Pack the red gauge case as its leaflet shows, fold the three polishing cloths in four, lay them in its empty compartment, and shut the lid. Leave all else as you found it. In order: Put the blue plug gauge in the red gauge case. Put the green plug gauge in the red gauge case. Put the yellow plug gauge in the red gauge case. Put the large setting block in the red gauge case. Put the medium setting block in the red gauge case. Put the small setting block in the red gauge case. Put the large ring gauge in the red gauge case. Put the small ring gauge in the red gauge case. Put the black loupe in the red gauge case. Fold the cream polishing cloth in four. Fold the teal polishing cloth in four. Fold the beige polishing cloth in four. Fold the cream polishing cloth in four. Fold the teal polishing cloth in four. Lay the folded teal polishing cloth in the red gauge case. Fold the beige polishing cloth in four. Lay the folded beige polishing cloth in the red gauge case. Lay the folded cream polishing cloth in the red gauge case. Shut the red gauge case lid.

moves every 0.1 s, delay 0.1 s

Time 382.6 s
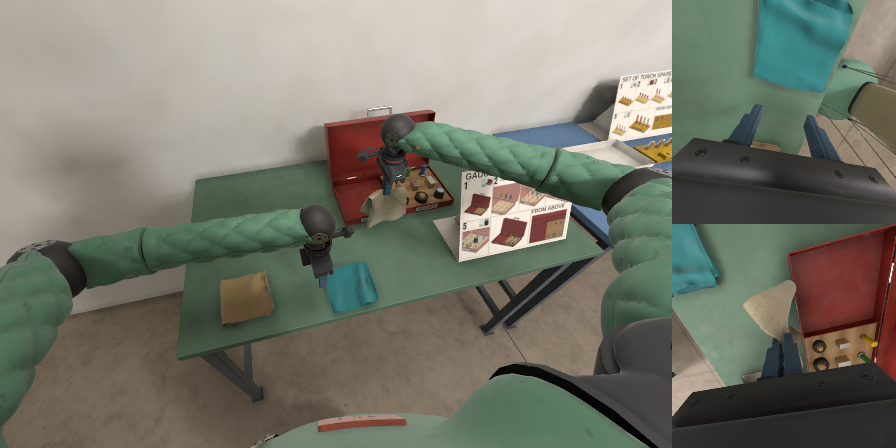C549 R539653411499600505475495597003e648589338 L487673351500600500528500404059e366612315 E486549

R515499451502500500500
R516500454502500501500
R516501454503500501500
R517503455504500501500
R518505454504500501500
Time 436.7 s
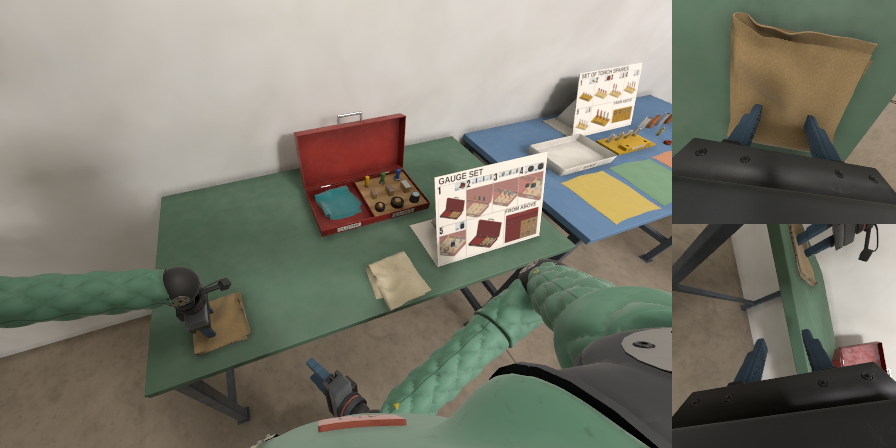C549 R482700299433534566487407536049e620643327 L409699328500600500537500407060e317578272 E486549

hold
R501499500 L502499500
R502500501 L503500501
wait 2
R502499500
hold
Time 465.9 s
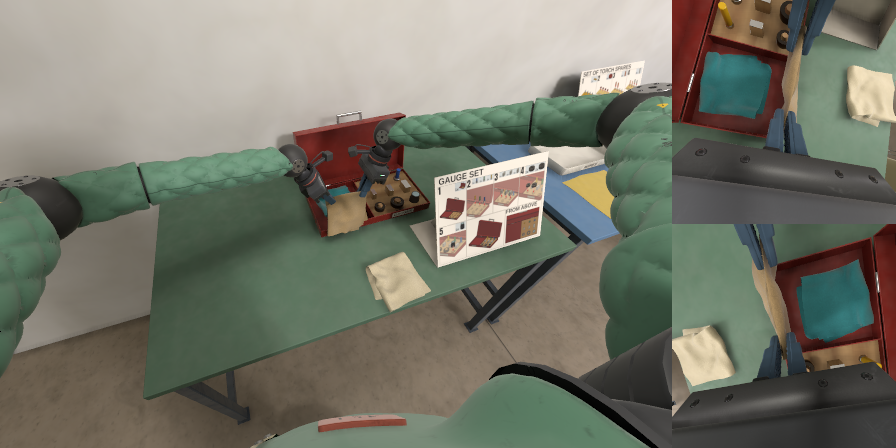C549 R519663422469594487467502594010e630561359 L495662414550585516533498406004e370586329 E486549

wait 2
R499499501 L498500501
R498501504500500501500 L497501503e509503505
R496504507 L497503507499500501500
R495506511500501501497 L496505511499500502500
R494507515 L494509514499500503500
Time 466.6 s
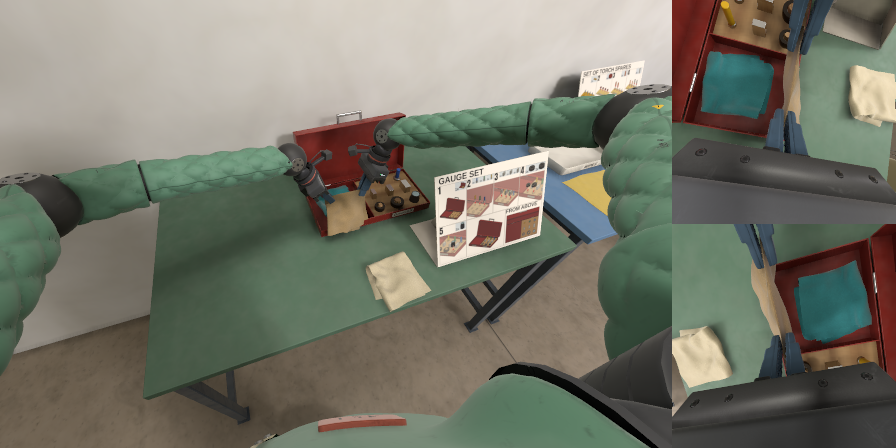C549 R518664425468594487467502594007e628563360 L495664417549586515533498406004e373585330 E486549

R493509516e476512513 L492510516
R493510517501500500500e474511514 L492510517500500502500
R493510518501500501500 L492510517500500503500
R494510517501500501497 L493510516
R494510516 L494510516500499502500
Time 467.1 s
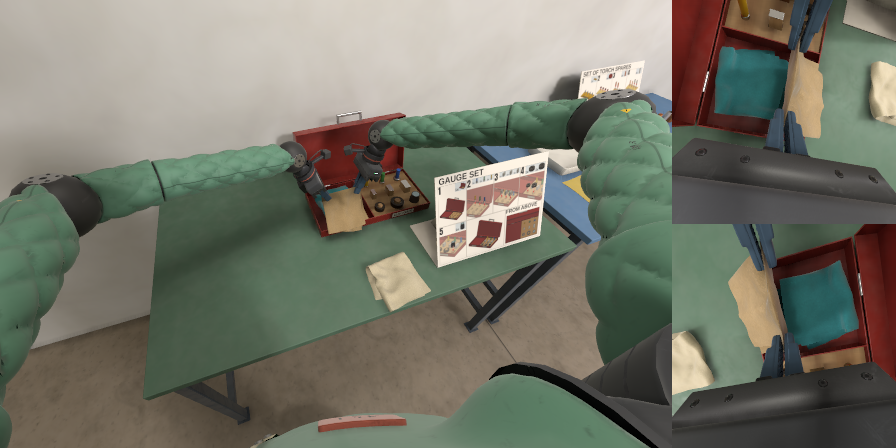C549 R515670435466593487467502594003e620568364 L491671427545588514533498406004e379588332 E486549

R494510515 L494511516
R494511515502500500500 L494511516501500501500
R494511514e476514509 L494511514501500501500
R494510514e474514510 L494510513501500501500e522510507
R494510513502500500500e474515509 L494510512501500501500
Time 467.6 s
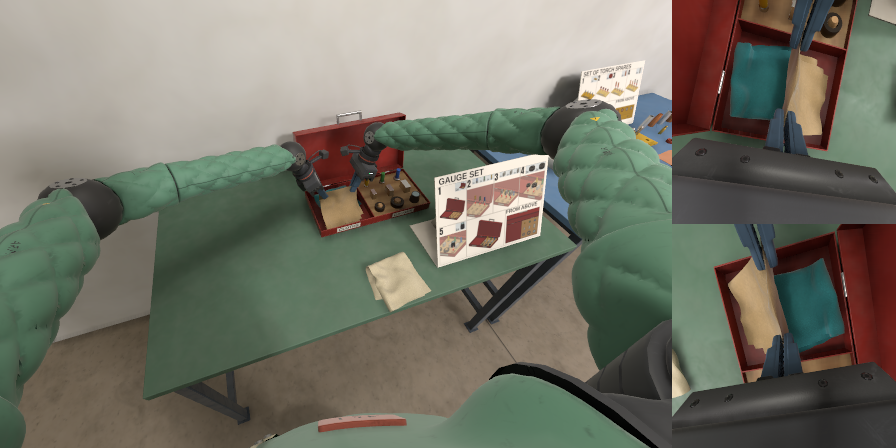C549 R512677444466593488467500594003e611572367 L488677435543589515533499406004e385591334 E486549

R496511511 L495510511502500501500
R496511510502500500500 L496512510
R496511509502500500500 L496512509501499502500
R496511509503501499500 L496511508501499502500
R496510508 L496510507502500501500
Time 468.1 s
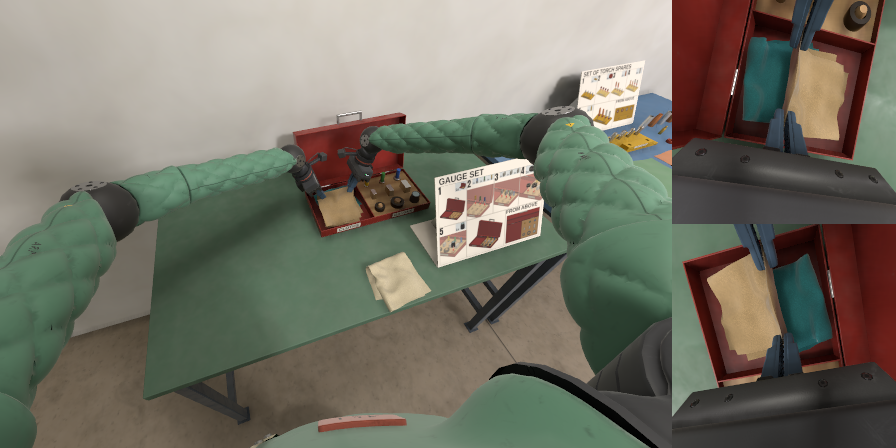C549 R510684450466593490467497594003e605578369 L486685442541590517534502406004e391595335 E486549

R496510507502500500500 L496510507
R497509505 L496509506501500501500
R497508504502500500500 L497508504
R498506504 L498506503
R499504502501500500500 L499503502501500500500
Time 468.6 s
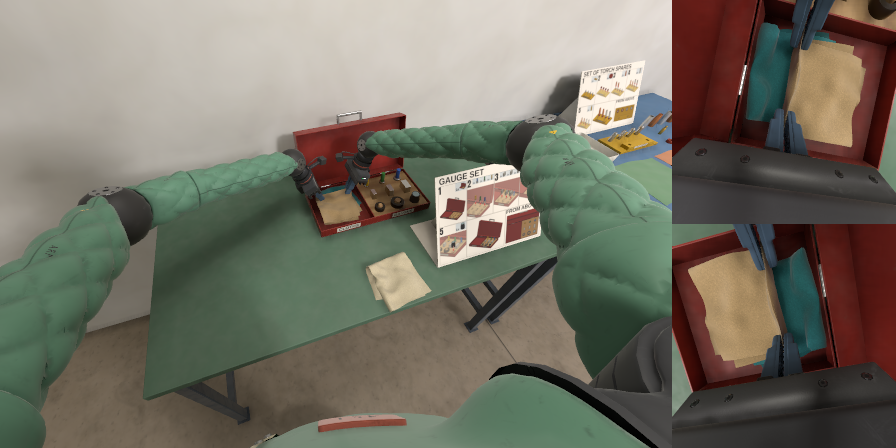C549 R508690454466594493467495594003e601582370 L484691446540590518533504406004e395599335 E486549

R499502500 L499501500
hold
L499498499
hold
hold
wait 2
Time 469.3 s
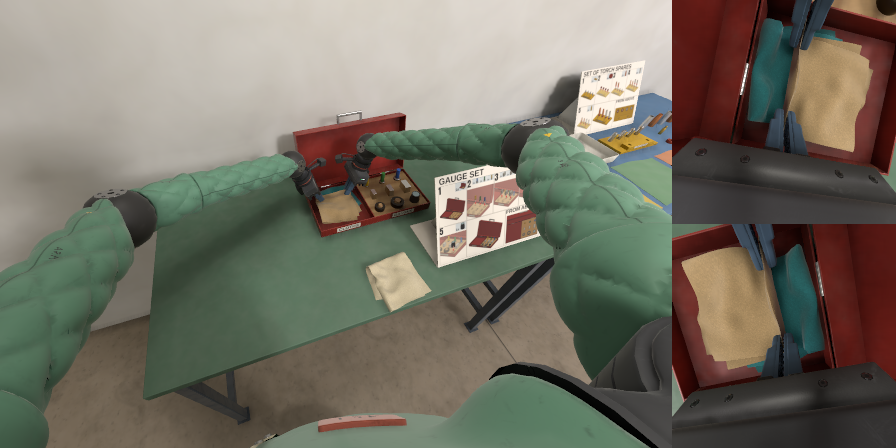C549 R508692455466594494467494594003e600583370 L484692447540590519533505406004e395599335 E486549

R499498499500500500510 L499498499500500500509
R499498499501500500508e486506504 L499498499500500501510
L499498500501500502506
R499498500501500499507 L500497500501500502505
R499498501502500499500 L499497500501500502500
R498498501503500499513 L499498501501500503513
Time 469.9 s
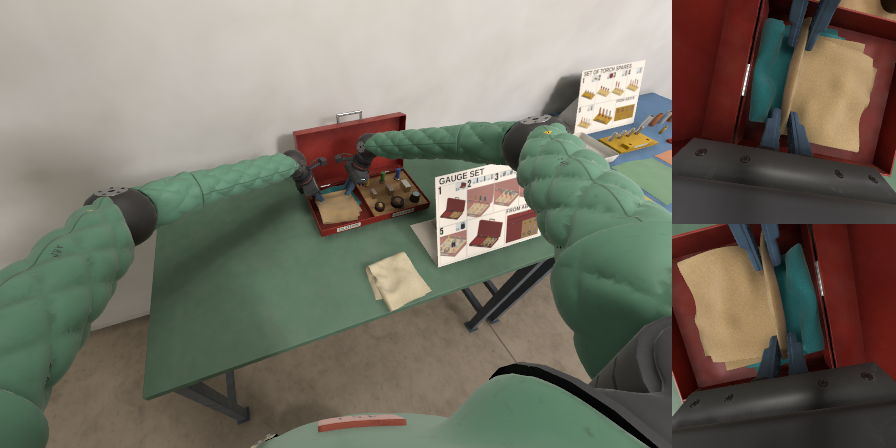C549 R508692455466594495467494594011e600581370 L484691447538591519533506406013e396598336 E486549

R499497502504500499500 L498498502502500503500e517499505
R498497502505500499512 L498497502504499503500
R498497503505500500500 L497496503505499504500
R498497502505500500500 L498497503504500504500
R498497503506501500500 L498497503504500503500
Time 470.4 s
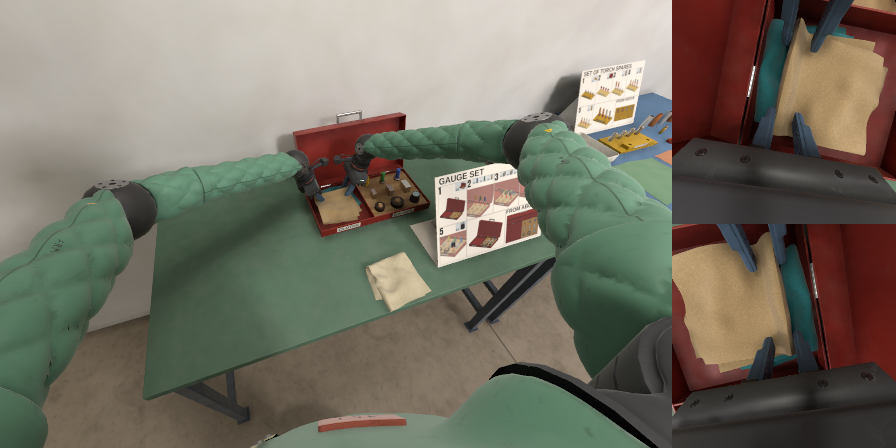C549 R507691457467594502467487593027e601580370 L483691449532591525533514407024e397594338 E486549

R498497503506501500500 L498498502504500503503
R498497503505500500500 L498497502504500503500
R498496502504500500500 L498495502504500502500
R498494501503500500500 L498494502503499502500
R499492500502500500500 L498492500
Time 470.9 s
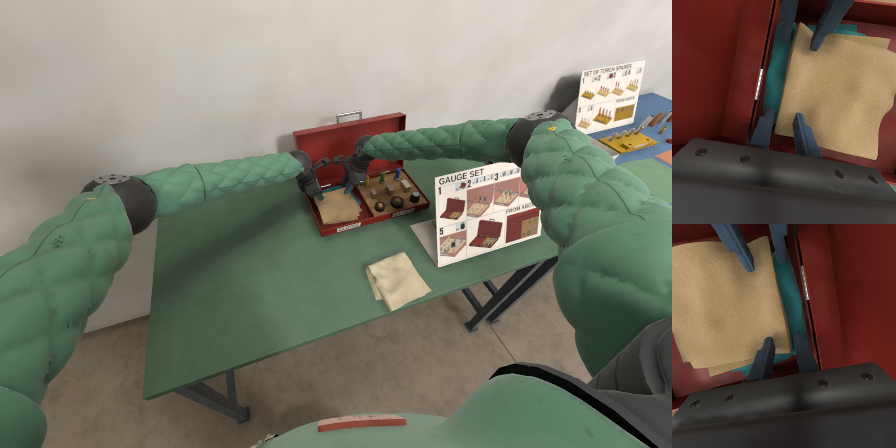C549 R506691459467594510468478592027e602579370 L483691451528591531532522408027e397592338 E486549

R499489499500500500500 L500489498500500501500
R500486496498500499500 L500486496498500501500
R501482492497500499500e493496503 L501482492497500500500
R502478487497500499500 L502478486496500500500
R503472479496500499500 L503473478495500500500e497489502
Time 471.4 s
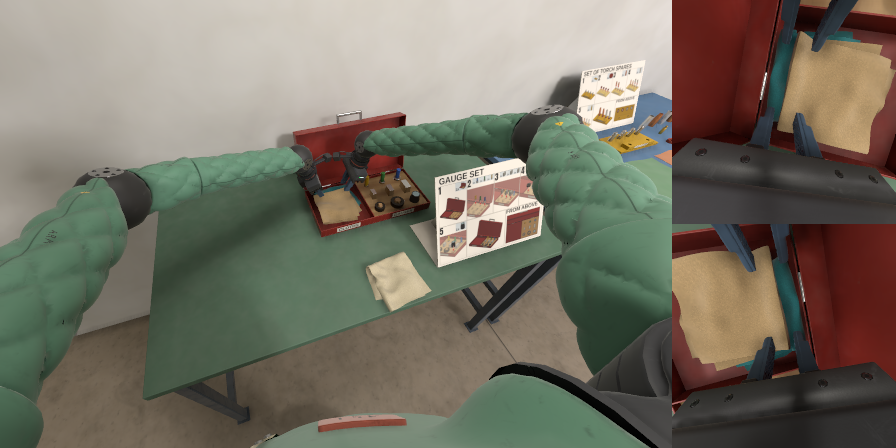C549 R507685458467594508468480593027e605573370 L483685449526592529533520408027e394588338 E486549

R505470471495500500503 L505470471495500500500e492488500
R505469464495500500500 L503469464495500499500e486488498
R505472461495499500500 L502472460495500499503e484489496
R504475460494499500500 L501476459495500500500e486492496
R504479463495500500500 L501480462496500500500e488494496
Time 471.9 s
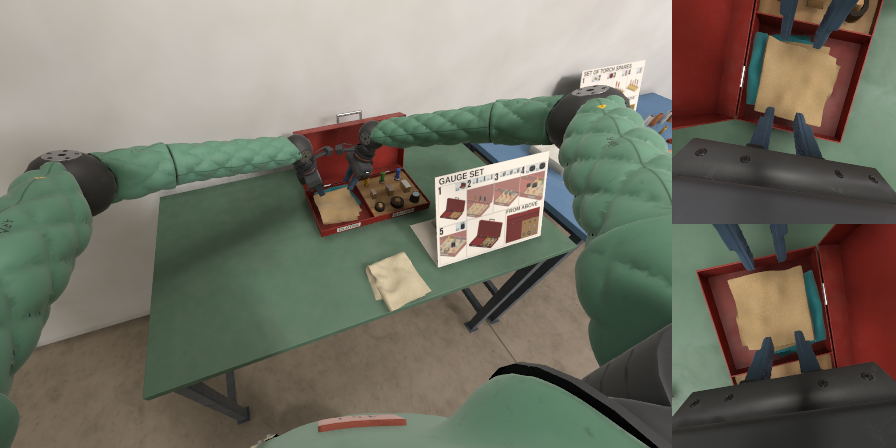C549 R509670441467595501467488594030e618564366 L485670433527594521533512406030e381577336 E486549

R503485472496500501500 L500486471496500499500e493498497
R502490482 L500490481
R500495491 L501495490
R500498496 L500498496
hold
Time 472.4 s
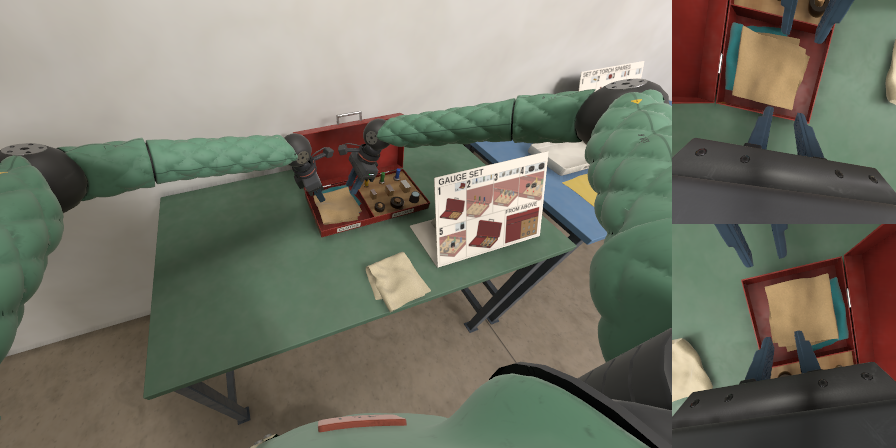C549 R511665431467594496467492594030e623562363 L485665422527595517533507406030e377575335 E486549

hold
hold
hold
hold
R500498498
hold
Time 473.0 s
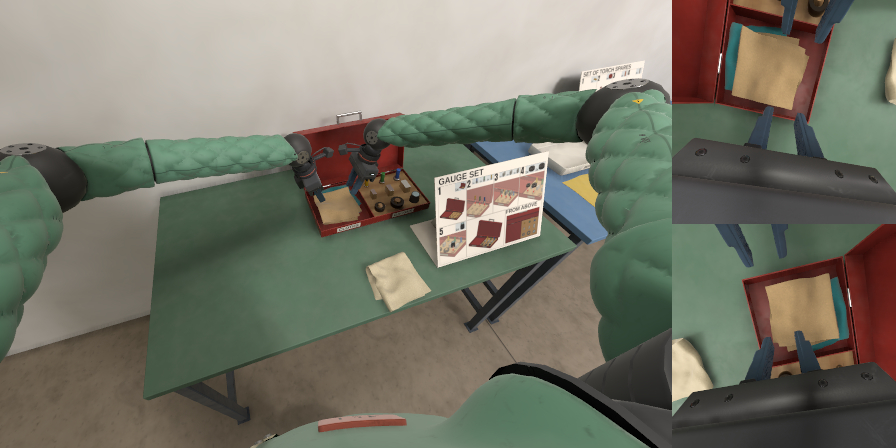C549 R511664431467594496467492594030e623561363 L485665422527595517533507406030e377575335 E486549

hold
hold
R500497493500500499503 L499498495500500501500
R501497486500500499504 L499498490499500501504
R504496476500500498500 L500498484498500501500
R506495468501500497504e507497496 L500498478498500502508
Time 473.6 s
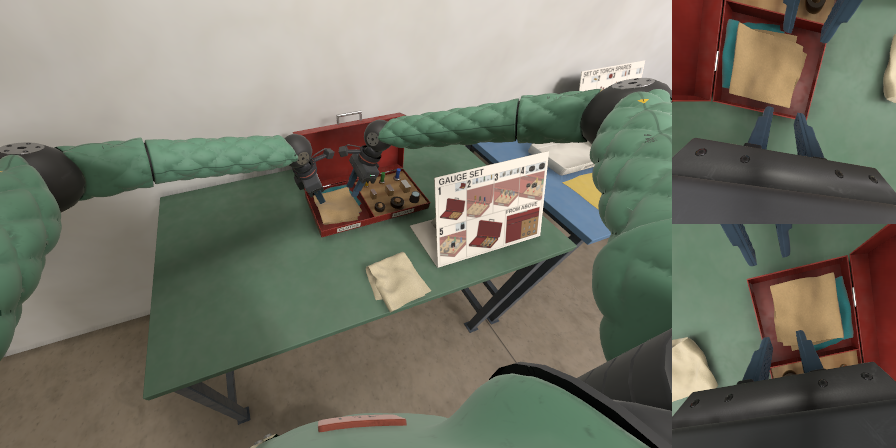C549 R512664425468595496467493594034e626560361 L485665418526595515533506406034e376574334 E486549

R508494460501500497500e509493495 L501498473498499503500
R510494454501500497500e514494491 L501498470497498503500e501498501
R513496452502500498500e518498488 L503499469496496503500e502498501
R516498455504500499504e521499485 L505498471496494503505e506500503
R519501456506500500500e525502481 L508501471496490503500e508502504
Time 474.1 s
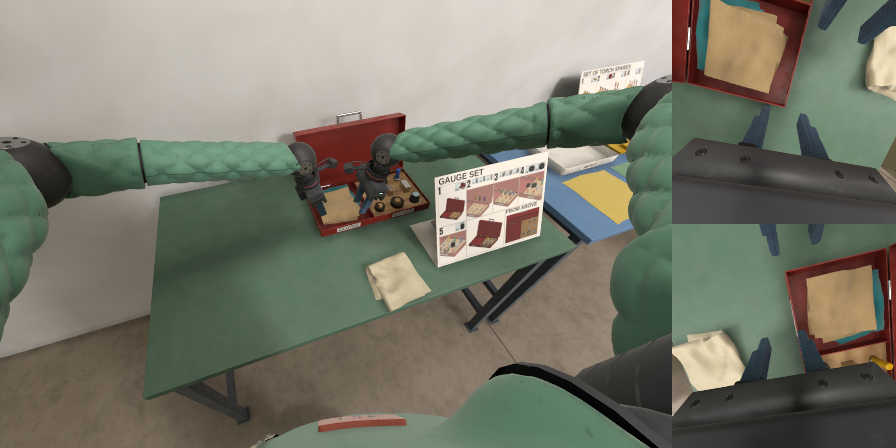C549 R518662403472596500467490594042e638556354 L487665404520597511538503408043e373571334 E486549

R521502457507500502500e528503477 L510500473496487503500
R522503458507500503500 L511500473496486503500
R523503459507500502503 L511500474496486503504
R523504459508500502500 L512501474495485503500
R523505459509499503500 L513502474495485503500e516506507
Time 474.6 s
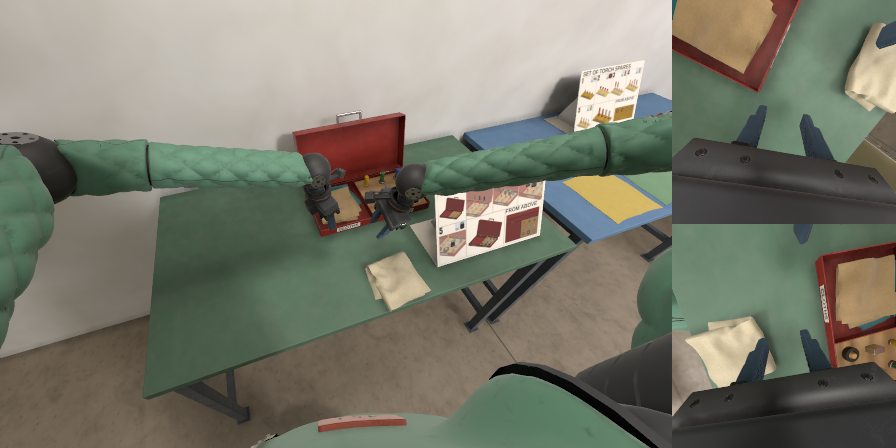C549 R531664381468594514468475592045e656558337 L493665390512599508561499421047e377571336 E486549

R523507462510499504500 L515502475496485502500e516505507
R523508466510500504500 L516503476497485502503
R524511468511500504500 L519505476498484502500
R523512471512500504504 L521505476498484502500
R524514470513500504500 L522506477498483502500
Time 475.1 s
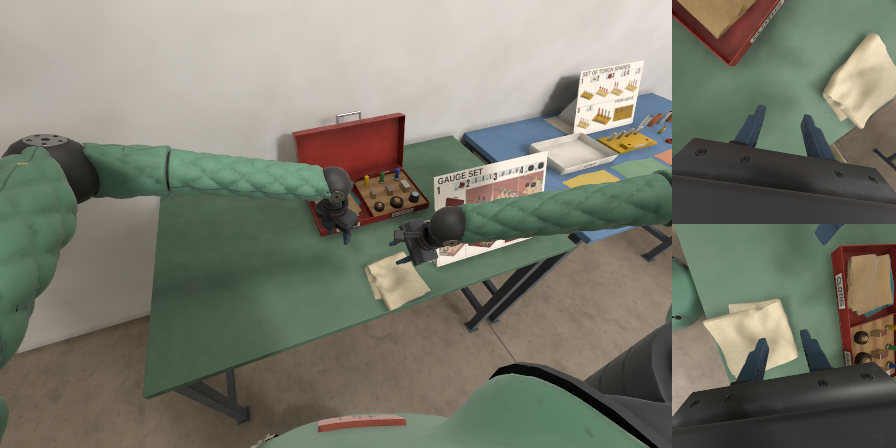C549 R543670364461586533470455584045e672564315 L503668378506600505581498442050e384574340 E486549

R523513471513500504500 L521506478498484501503e523512507
R523513472513500505500 L522506477498484501500
R522512473513500505500 L522506478498483501500
R521512475512500504500 L522507480498484501500
R519513476512500503500 L524509481499484501500
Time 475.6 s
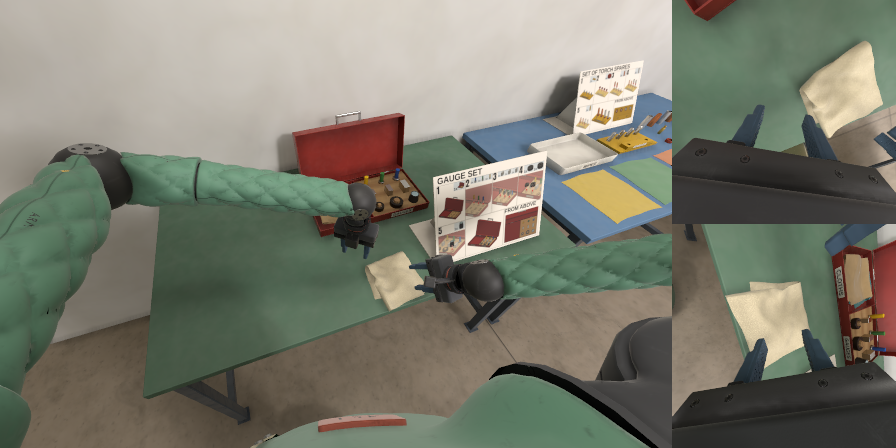C549 R556678350455573551475434571049e680565296 L514672367502600502595498470053e394581343 E486549

R517514479511500503500 L524510484499483501500
R516515480511499504500 L525511486499483500500e528517504
R515514481511499504500 L524512487499484500500
R514513480511500503500 L525512486499484501500
R514513482511500503500 L524512486499483501500
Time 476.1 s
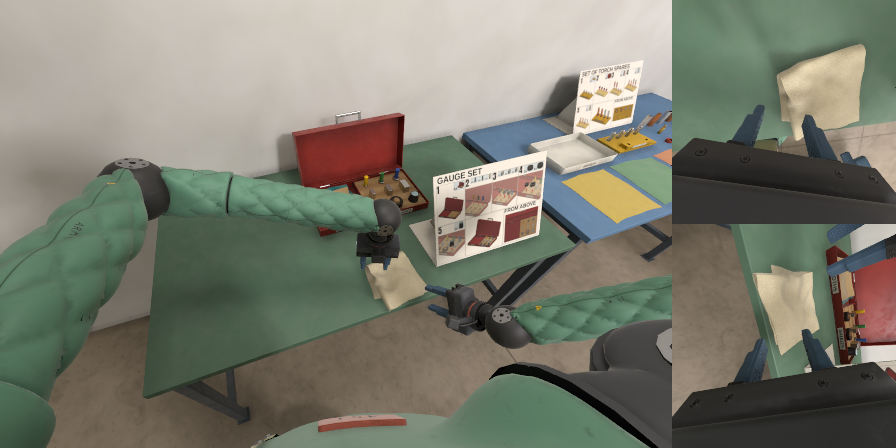C549 R565686340450558565480420557049e682567291 L528679360500600501600500501053e407590344 E486549

R513514482511500504500 L524513487500483500503
R512514483510500504500e495512509 L524515488500484500500
R510515485510500503500 L524517489500484500500
R508516487510500503500 L524519489500484500500
R507515488509500503500e494520506 L521520490500485500500e526520496
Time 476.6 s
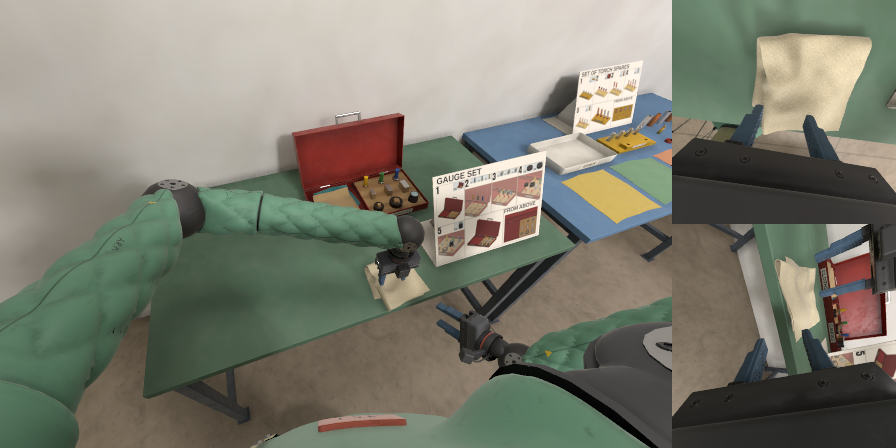C549 R571695332447541574486410540049e679575295 L541689354499600500595501532056e420602343 E486549

R505511491507500502500e496517503 L517518492500489500500e522517496
R504508493505500501500 L512515494501492499500e517516495
R501504496503500501500 L507512496501495499500
R500501498 L502509498
L500507498
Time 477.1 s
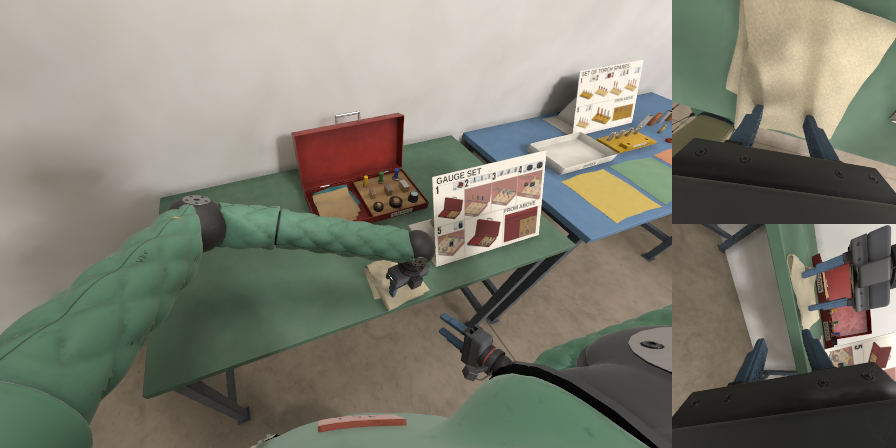C549 R573699329446534577489406533049e677580297 L547697352500600500590500544056e426608341 E486549

L499505498500500500497
L499503499500500500509
L499502499
hold
hold
L499501499
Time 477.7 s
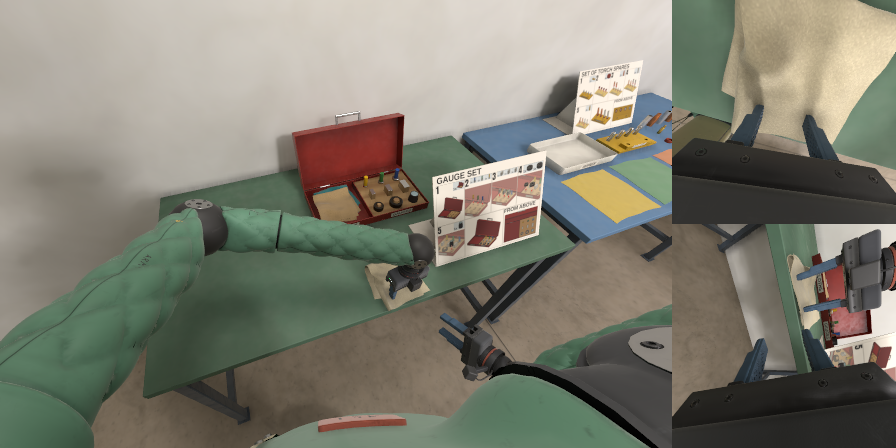C549 R573699329446534577488406533049e677580297 L547699352500600500590500544055e426609340 E486549

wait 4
R499499500
hold
R499499499
hold
hold
hold
L499502499
hold
L499503498
hold
L500503497
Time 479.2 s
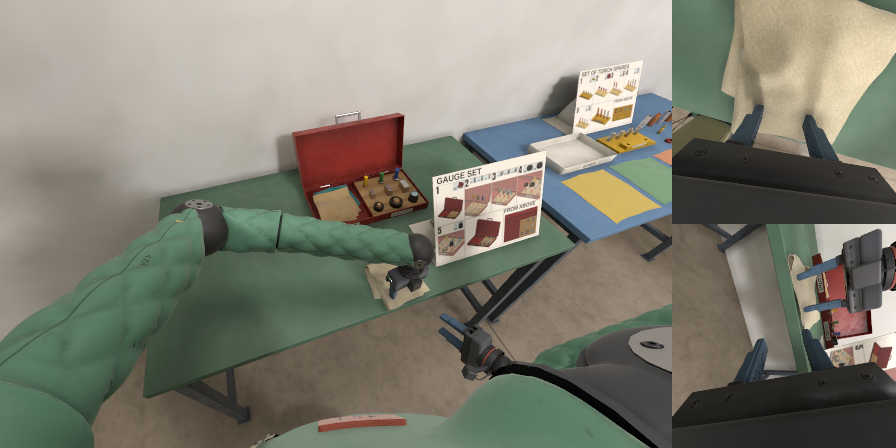C549 R573700329446534577488406533049e677581297 L547699352500600500590500544055e426609340 E486549

L500503495500502500500
L501503493500503500500
L501503491499504500500
L502503490499505500500
L502503490499505500500
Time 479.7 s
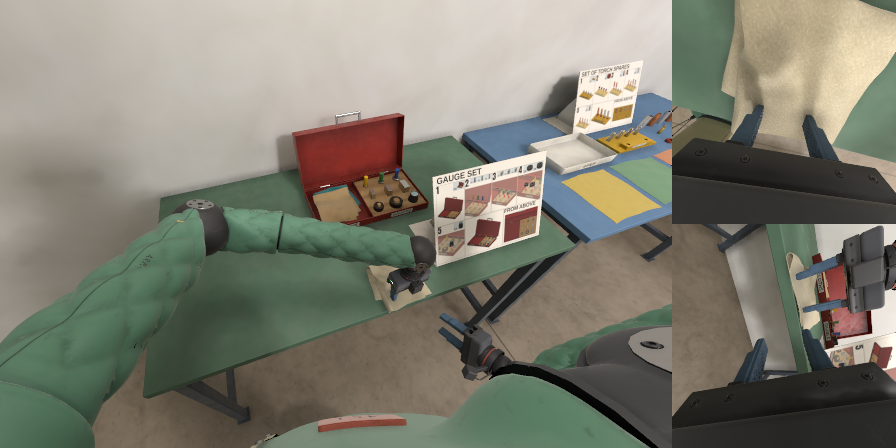C549 R573700329446534577488406533049e677580297 L548699350500600500592500539055e427609340 E486549

L502503490500505501500
L501503491500504501500
L501503491499504500500e507501500
L501503493499504500500e507501500
L500503494e507502500
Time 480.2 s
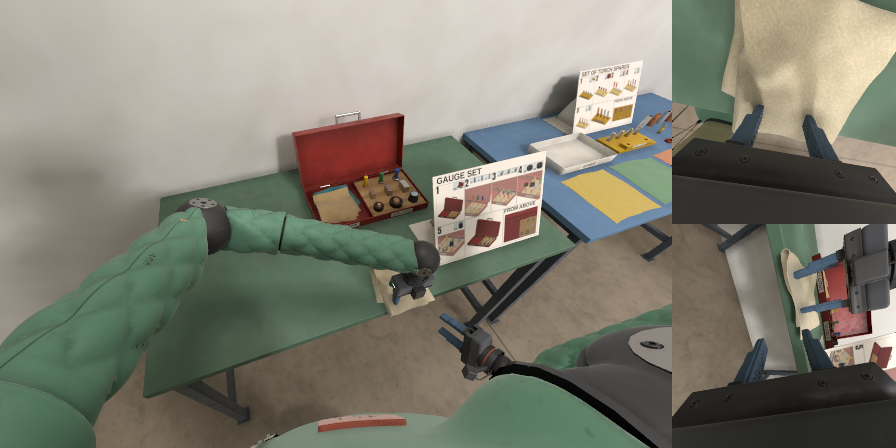C549 R573700329446534577488406533049e677580297 L550699346500600500595500532055e428608341 E486549

hold
L499503497499501500500
hold
hold
L499499497
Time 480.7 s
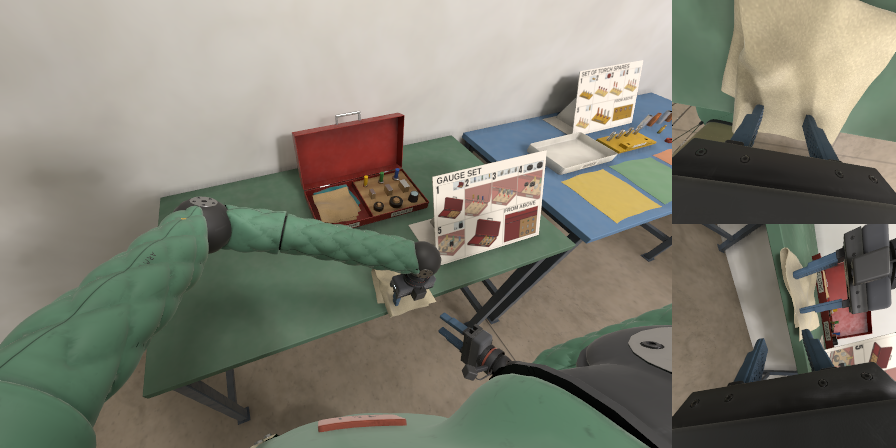C549 R573699329446534577488406533049e677580297 L550699346500600500595500531055e428608341 E486549

L498494497500501501497
L497489497502504502500
L496484496504506504496
L495483494506509505500
L494483493507511507500
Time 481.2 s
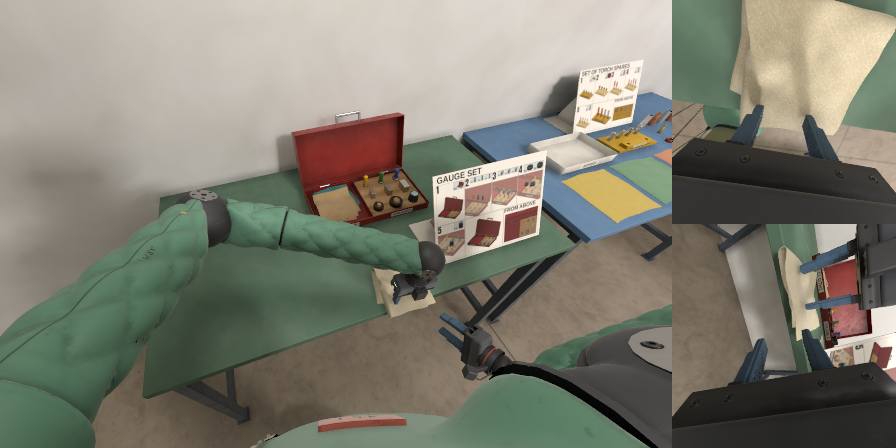C549 R573699329446534577488406533049e677580296 L548693344495600506597503523055e430603343 E486549

L493486492507512508500e517477509
L494488492508512508500
L494491492509513508500
L494492491509513508500
L495494492508513508500
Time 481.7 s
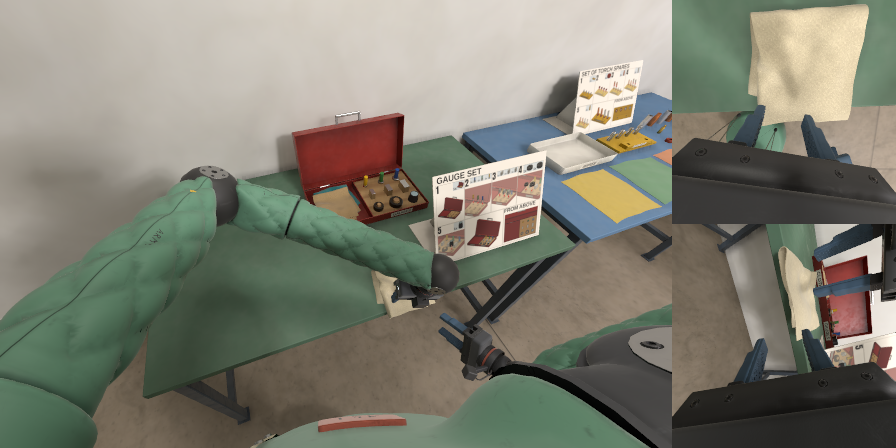C549 R573699329446534577488406533049e677580297 L545688340484596523599516501051e437591347 E486549

L495497491508513508500
L496499491508512507500e517498500
L496500490508512507500e511509497
L496500490509513508500e509516495
L496499490509513508500e509515495
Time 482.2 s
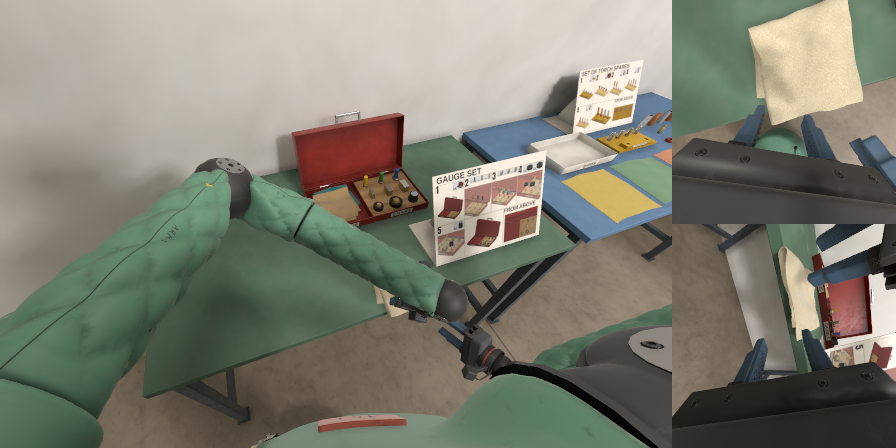C549 R573699329446534577488406533049e677580297 L543688336479588542593531481051e443591347 E486549

L496499490508512508500e513506497
L496499490509512508500e513506497
L498499491509513508500e510510496
L497500490509513508500e507514495
L497499491509513507500e506513495
